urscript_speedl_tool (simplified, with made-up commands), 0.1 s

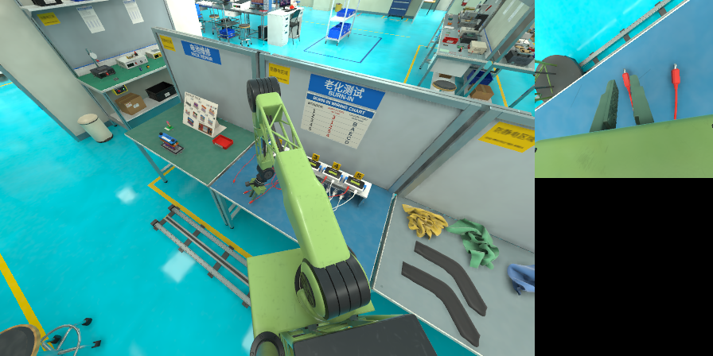R -109 1038 634, -40 86 -30, -60 0 80, 21. Base. Head -10 52. Camera 1088, 0 79 62, 100 0 0

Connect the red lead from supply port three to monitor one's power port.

speedl(in_tool([-0.008, -0.002, 0.042, 0.00, 0.00, 0.00]), a=5)
rq_move(204)
set_base([0.000, 0.000, 0.00])
set_head([0.00, 0.00])
